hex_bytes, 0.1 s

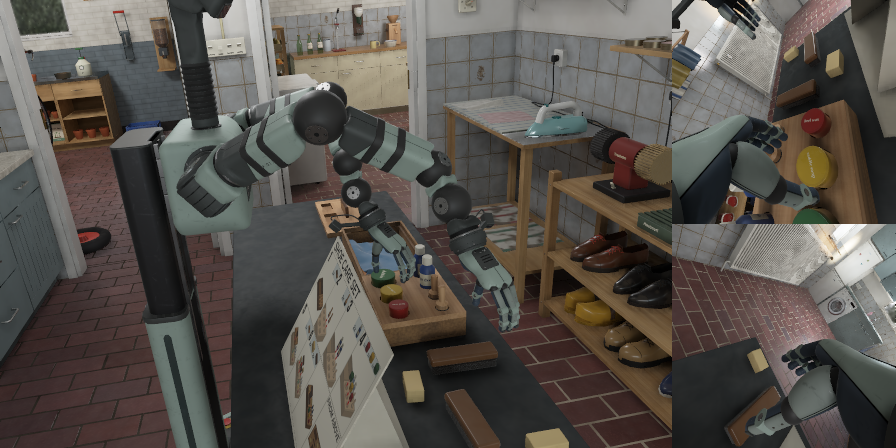R 233 530 815, 0 100 0, 48 0 -88, 76, tips 13 -5 105, 18 84 105, 3 84 105, -11 84 102. L 77 600 1110, 0 100 0, -75 0 66, 66, tips 13 0 105, 18 -79 106, 3 -79 105, -10 -79 102. Base. Camera 728, -3 39 92, 100 8 0

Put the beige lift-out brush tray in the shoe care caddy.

8008008008008008000E58008008008008008008008008008008008007A58707E47FE8007CC6408017F0800800800800800800800800813800800800800
